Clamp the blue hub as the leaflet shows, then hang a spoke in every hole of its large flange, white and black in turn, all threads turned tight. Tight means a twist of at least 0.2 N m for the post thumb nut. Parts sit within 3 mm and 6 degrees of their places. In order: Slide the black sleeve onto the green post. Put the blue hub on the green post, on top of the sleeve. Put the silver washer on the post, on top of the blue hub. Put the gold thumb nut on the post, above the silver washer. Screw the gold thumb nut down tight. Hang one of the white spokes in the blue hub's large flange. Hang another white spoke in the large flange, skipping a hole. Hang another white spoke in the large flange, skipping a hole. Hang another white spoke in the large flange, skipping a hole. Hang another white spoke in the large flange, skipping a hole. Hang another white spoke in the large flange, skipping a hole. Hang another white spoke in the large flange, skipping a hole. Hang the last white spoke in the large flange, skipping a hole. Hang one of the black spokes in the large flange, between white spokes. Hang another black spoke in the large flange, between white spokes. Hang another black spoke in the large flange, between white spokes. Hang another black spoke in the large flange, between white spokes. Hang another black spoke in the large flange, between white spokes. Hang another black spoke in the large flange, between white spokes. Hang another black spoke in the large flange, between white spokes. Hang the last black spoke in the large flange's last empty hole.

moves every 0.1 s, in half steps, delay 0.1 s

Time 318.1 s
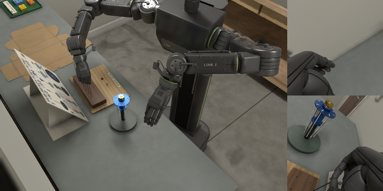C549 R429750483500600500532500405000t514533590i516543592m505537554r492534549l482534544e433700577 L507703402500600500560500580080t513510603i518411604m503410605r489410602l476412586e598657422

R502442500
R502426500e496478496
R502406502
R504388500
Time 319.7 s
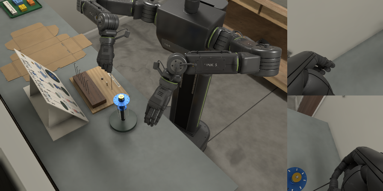C549 R464708459500600500485500401000t514533590i516543592m505538553r491535547l482535543e430677547 L507703401500600500560500580080t513510603i518411604m503410605r489410602l476412586e598657422

R510526498
hold
hold
hold
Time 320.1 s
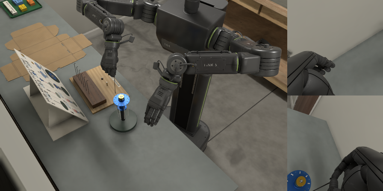C549 R465712458500600500483500401000t514533590i516543592m505538553r491535547l482535543e430678546 L507703402500600500560500580080t513510603i518411604m503410605r489410602l476412586e598657422

R502500502
hold
hold
hold
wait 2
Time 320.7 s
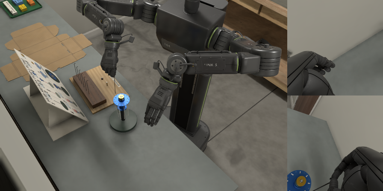C549 R465712458500600499483500401000t514533590i516543592m505538553r491535547l482535543e430678546 L507703402500600500560500580080t513510603i518411604m503410605r489410602l476412586e598657422

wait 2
R504506504
R508514504
R508518504
R506518504
R504516502
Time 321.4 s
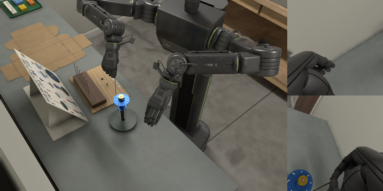C549 R466714459500600499483500401000t514533590i516543592m505538553r491535547l482535543e430679546 L507703402500600500560500580080t513510603i518411604m503410605r489410602l476412586e598657422

R502514502
R502512502
R502510502
hold
